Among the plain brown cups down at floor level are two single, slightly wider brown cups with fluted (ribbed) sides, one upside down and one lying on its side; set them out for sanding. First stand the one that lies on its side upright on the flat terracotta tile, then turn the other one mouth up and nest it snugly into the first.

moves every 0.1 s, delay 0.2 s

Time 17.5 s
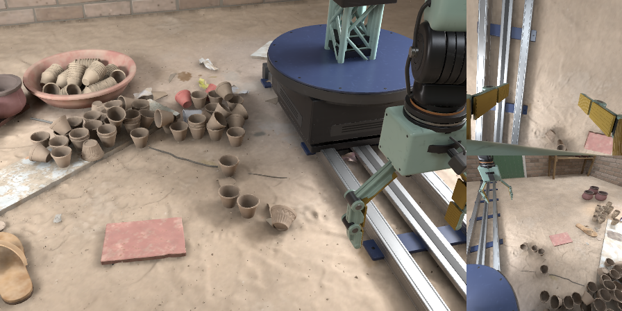C535 R574661419500600500403500475176e576462449

hold
B501500495
B505500482
B510500464
B514500448
B517501437
B518502431
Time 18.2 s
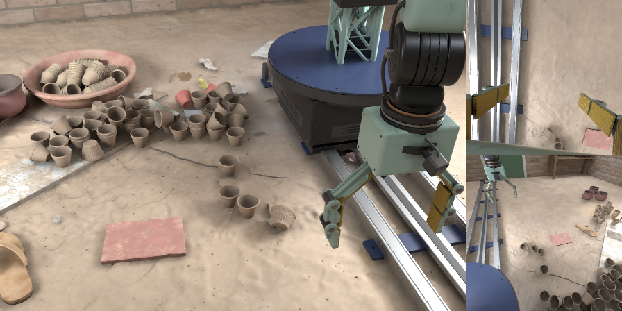C535 R561661418499600500402499482176e569462448

B518503430
B516503436
B513503448
B510502463
B505501481
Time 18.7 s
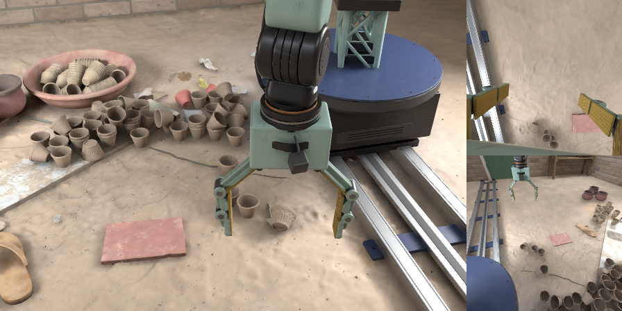C535 R518661420501600500400501505176e532462449

hold
hold
hold
hold
hold
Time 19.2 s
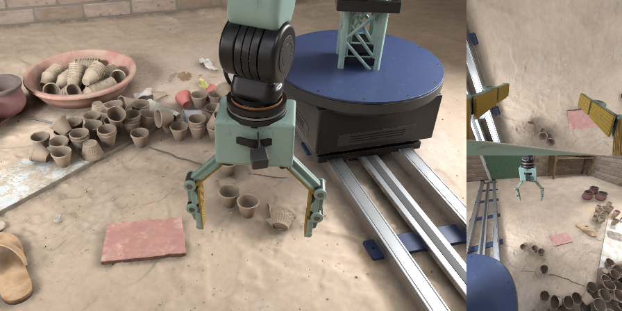C535 R509661422500600500401500510176e521462450

R500501500
R500507500e500507500
R500515500e499515500
R500524501e499523500
R500526500e499526500
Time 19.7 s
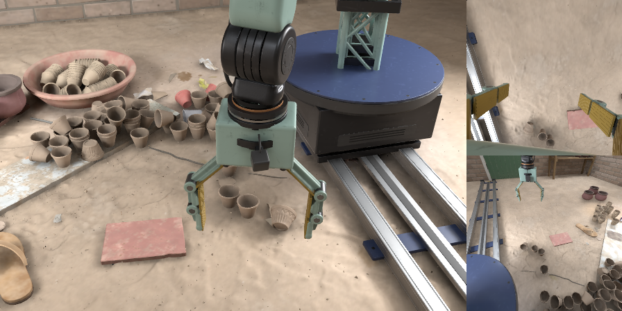C535 R509661422500600500401500510176e522463450

R500526500e500526500
R500522500e500522500
R500515500e500514500
hold
hold
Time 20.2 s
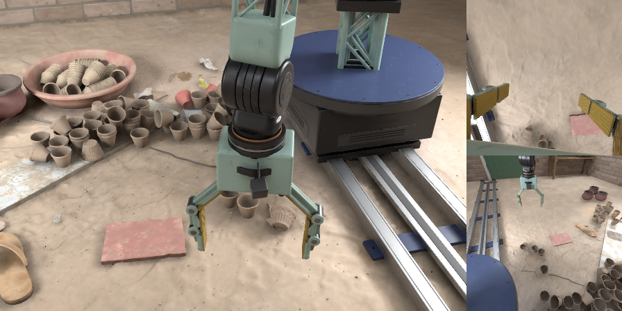C535 R509675422500600500401500510176e521476450

hold
hold
hold
R502503506499500500460
R504506513498501500460
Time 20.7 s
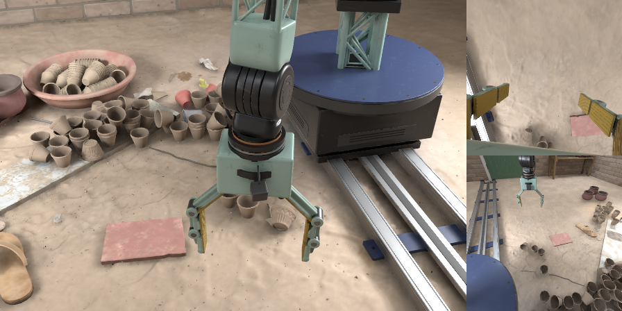C535 R509676422500600500401500510176e521477450

R508511526497501501460
R510514535496502503500
R513517544495502503460
R515518547494502503460
R516519549494502503460
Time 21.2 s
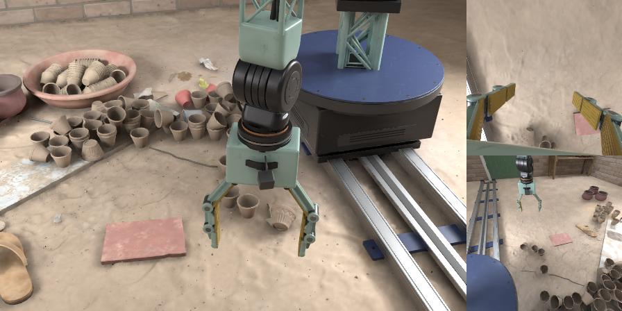C535 R512680434498600495401498513144e520478451

R515520550494502504460
R514520549495502504468
R515520549495502504500
R515519548495501504500
R515520549494501505500
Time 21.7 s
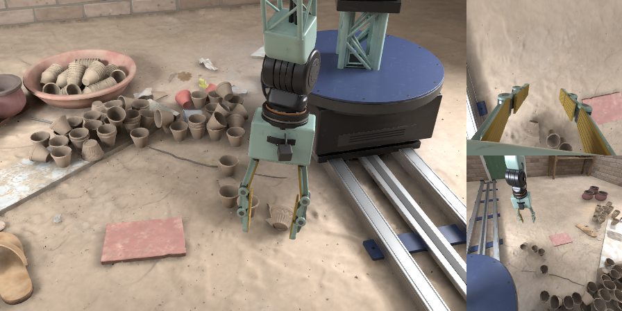C535 R520690459491598484402494516083e518489453

R515520549494501505500
R515520549494501506500
R515520549494501506500
R515520549494501506500
R514519546493501506500
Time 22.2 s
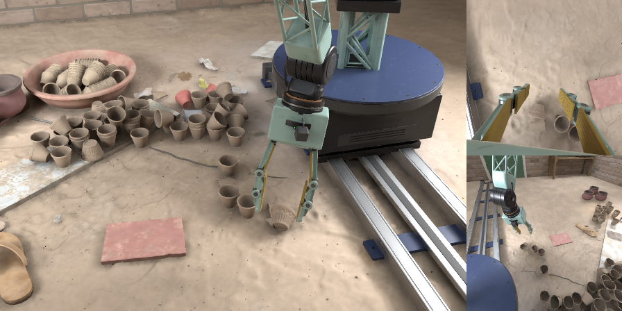C535 R527700484483595475403488519083e518511457

R512517541494501506500
R509513531495501505500
R506508519497500504500
R503504509498500502500
hold
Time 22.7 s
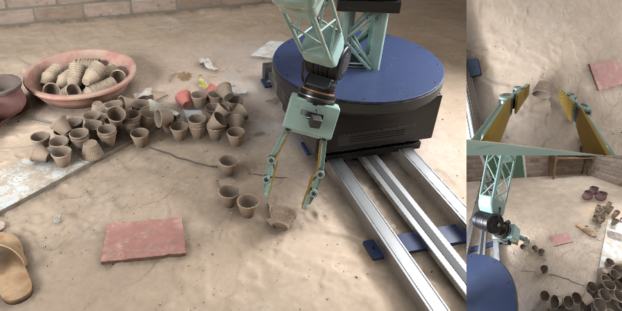C535 R533707504475590466404482522083e520538466

hold
hold
R499506499
R498512498
R497519497501501500500
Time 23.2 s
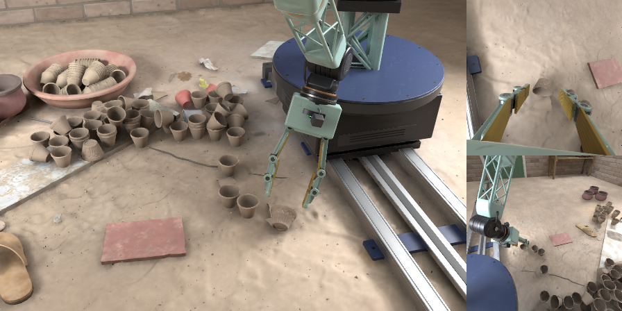C535 R534708505474590465404481522083e521542468

R497522497
R497521497
R498516498
R498510498
R499506499500500500500
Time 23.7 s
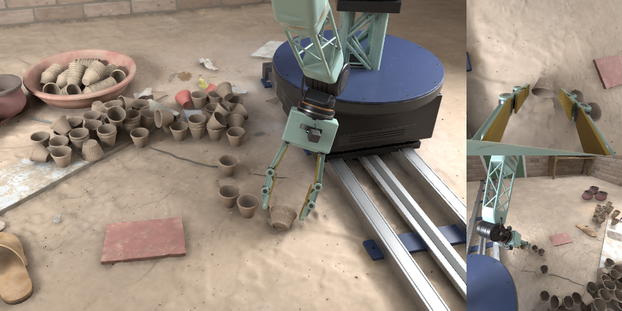C535 R532718504473590465405480523083e523547470

hold
hold
R500500500500500500478
hold
hold
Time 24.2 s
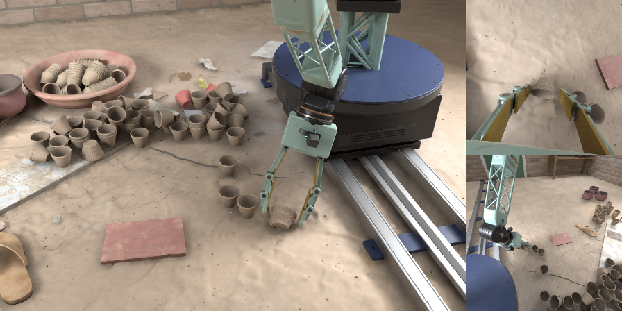C535 R532720503473590465405480523083e523549471

hold
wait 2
R500500500500500500493
R500500500500500500504
hold
hold
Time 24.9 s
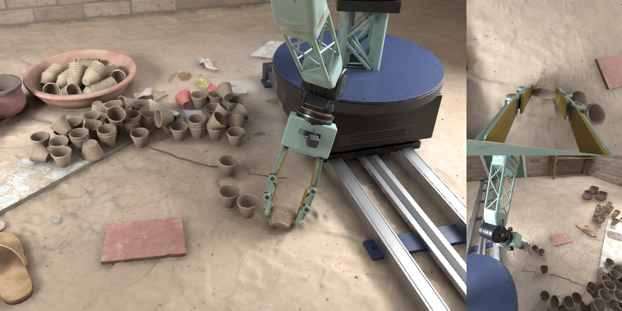C535 R532721503473590465405480523066e523549471

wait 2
R500494498
R499486495
R496474489502498501500
R492466485503496502500
R485465484507492504500
R479471485509489507500
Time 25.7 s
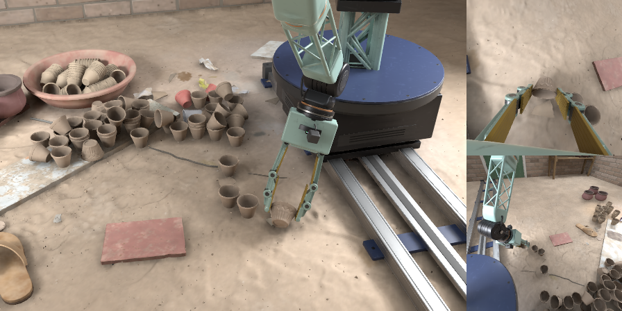C535 R531715501473590465404480522066e523544468

R475482488511487508500
R474492493511486509500
R475499496512486509500
R475501497512485509500
R475502497512486509500
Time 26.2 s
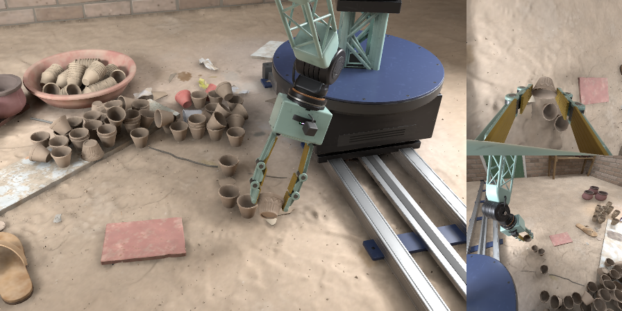C535 R521703495470592473405468498066e518525462

R475502496512486509500
R475501496512486509500
R474501496512485509500
R475501497512485509500
R475502497511485510500
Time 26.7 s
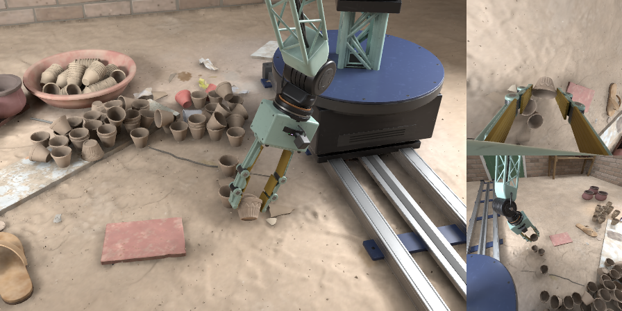C535 R508704493463591483415459466066e515521462

R475502498511486510500
R475502498511486510500
R475502498512485509500
R475502497512485509500
R475502497512485510500
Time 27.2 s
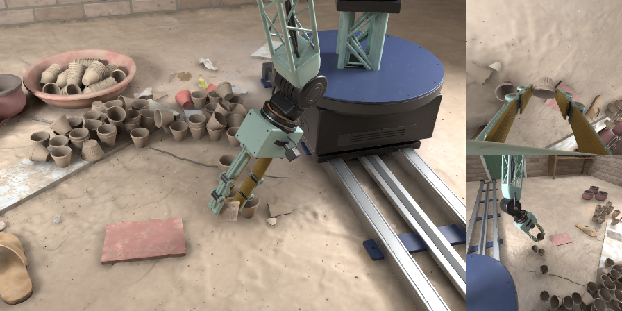C535 R495705492453588489435457437066e514521463

R475502496511485510500
R475502497511486510500
R475501497511486509500
R475501497511485509500
R475502497511484509500
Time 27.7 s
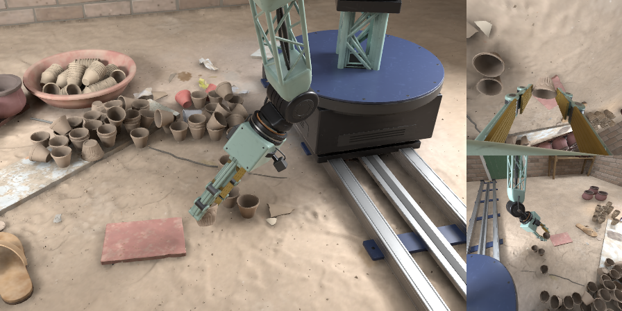C535 R482706490443582493461465415066e512524465

R475503497511485510500
R475503497510485510500
R475504497510485509500
R476506497511485509500
R477508497510485509500
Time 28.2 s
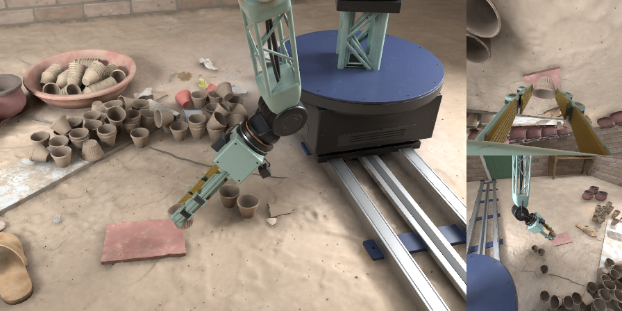C535 R469707488434574492490481402066e509530469

R479509497509486508500
R484508498506490506500
R490505498504493504500
R495502500
hold
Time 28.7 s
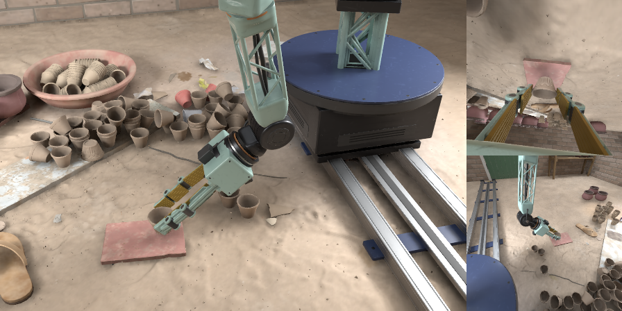C535 R459711487427568488514498401066e505539476

hold
hold
R500506499
R500512499
R500514499500500501500
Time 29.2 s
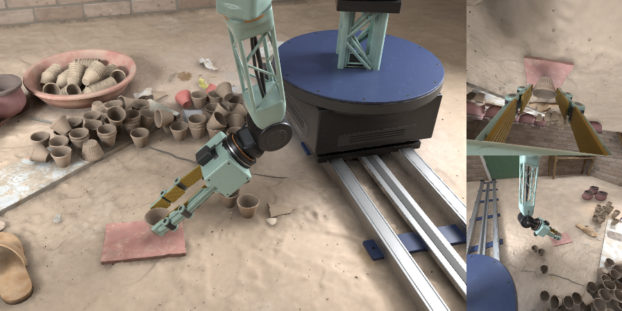C535 R457711487426566487518500402066e505540477

R500511499
R501507500
R501504500500499499518
hold
R501504501500500499500
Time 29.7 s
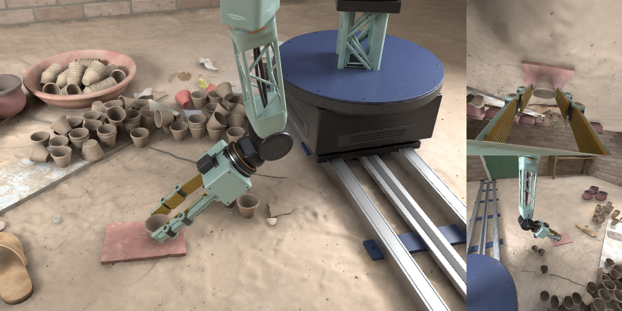C535 R457716486425565487518500402066e507545479

hold
hold
hold
hold
hold
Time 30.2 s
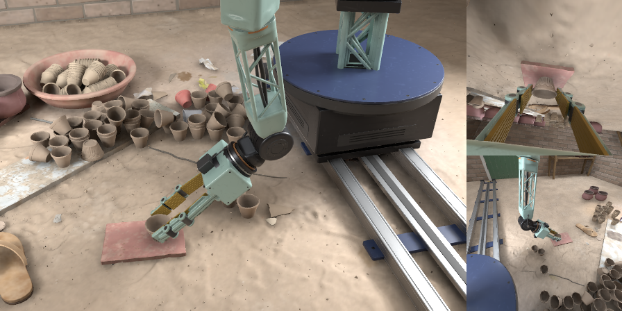C535 R457717487426565486518500402070e507546479

hold
hold
R501494500501500499500
R503486501502500499500
R505475501502500498500
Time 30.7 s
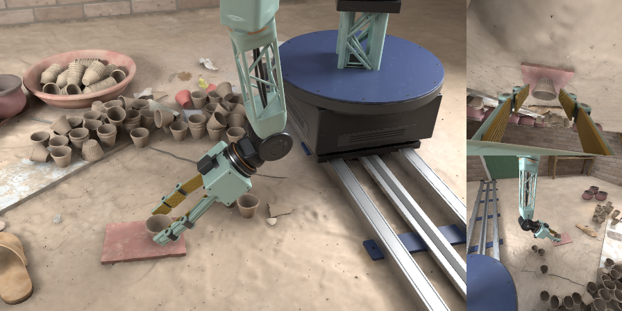C535 R457717487426566486518500402084e507546479

R507469504502500496500
R502470506500503493500
R497480510497506490500
R491490513494510488500
R488497515492512486470
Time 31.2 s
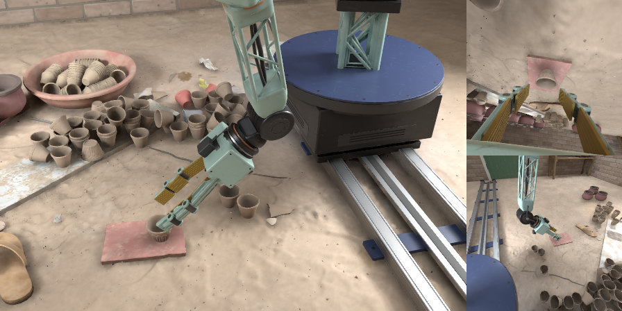C535 R459705488430570488518501402084e502531474

R487500515491512486500
R486500516490512486500
R486500516490513486500
R486500517491513485500
R486500517491513485500
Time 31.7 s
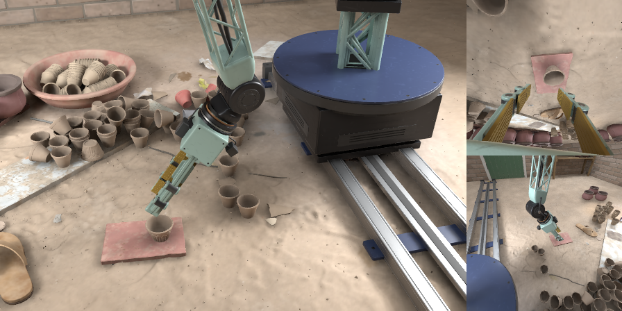C535 R455703494442581490499487401076e483518484

R485500518492513486500
R484500518492513486500
R483499519492513486500
R483499521493514485500
R481499522493514485500
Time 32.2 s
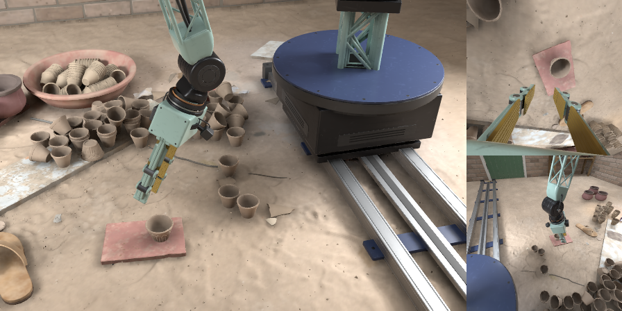C535 R446703504461591488469475408054e463509501

R479500523495514486500
R479500526496514486500
R477499527498514486500
R475499529501514486500
R478499525503511490500
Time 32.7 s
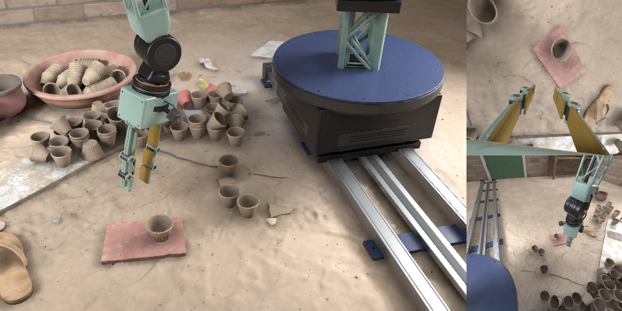C535 R437703515480597486441477423054e448503523

R484499520504508494500
R488499515504505496500
R488500513504505496500
R488500512505505497500
R485501517507506497500
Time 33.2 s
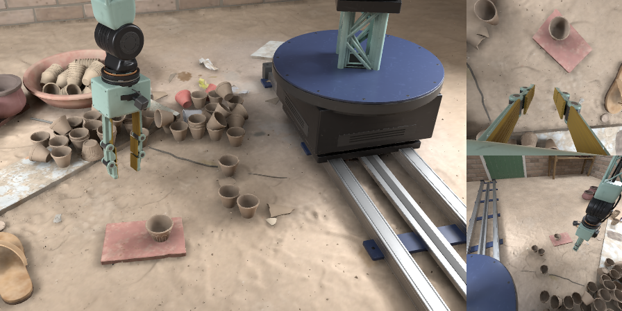C535 R427702527493599492426490434054e441500537

R478500523511507498500
R473500527514508499500
R470500530518508501500
R470500530519507504500
R473499526519506507500
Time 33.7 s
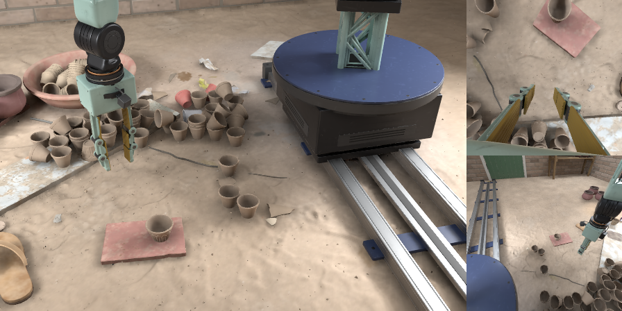C535 R420702537498600505419502442054e440501539

R474499525520505509500
R476500524520505511500
R478500524519504514500
R479499522517503515500
R483500518515502515500
